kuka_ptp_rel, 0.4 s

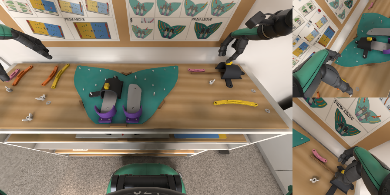R joints 114 76 -97 104 79 -58 25, 576 -340 120, 3 1 -100, 99 12 3, 32, tips 15 23 124, 24 70 125, 6 70 125, -10 40 66, -21 39 59. L joints 26 61 24 121 85 -100 -6, 429 348 191, 0 0 -100, -85 53 0, 96, tips 15 12 123, 21 -106 124, 4 -106 125, -13 -107 122, -28 -104 102. Torso joints 179. Base. Head 0 43. Camera 170 0 392, 58 0 -82, 0 -100 0

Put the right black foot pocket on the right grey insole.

R: PTP_REL {A1 3.65, A2 0.22, A3 -6.17, A4 -3.96, A5 -1.25, A6 1.89, A7 1.61}
R: GRIP(31.8)
L: PTP_REL {A1 0.21, A2 0.14, A3 0.10, A4 0.01, A5 0.21, A6 -0.11, A7 0.11}
SET_torso({t1 -1.2})
